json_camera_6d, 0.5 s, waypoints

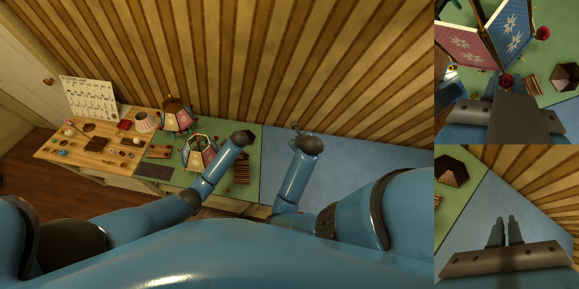R 402 -23 737, 28 -13 95, 75 -59 -30, 13. L 36 47 818, -26 31 91, 66 -63 40, 32. Base. Camera 884, 0 -54 -84
{"right": {"position": [0.402, -0.023, 0.737], "rotation": [-0.595, -0.801, 0.068, 0.754, -0.585, -0.298], "gripper": 0.013}, "left": {"position": [0.036, 0.047, 0.818], "rotation": [-0.704, -0.709, 0.039, 0.660, -0.634, 0.402], "gripper": 0.032}, "base": [0.000, 0.000, 0.000]}

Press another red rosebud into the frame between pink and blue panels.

{"right": {"position": [0.401, -0.024, 0.737], "rotation": [-0.595, -0.801, 0.068, 0.754, -0.585, -0.298], "gripper": 0.013}, "left": {"position": [0.035, 0.054, 0.825], "rotation": [-0.703, -0.710, 0.041, 0.662, -0.633, 0.401], "gripper": 0.022}, "base": [0.000, 0.000, 0.000]}
